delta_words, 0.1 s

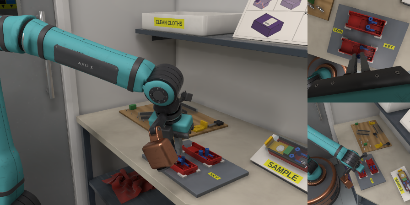R 56 407 818, 16 94 31, 89 0 -45, 12. Camera 482, -1 31 95, 100 2 0

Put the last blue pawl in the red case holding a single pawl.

R down 6 close 4
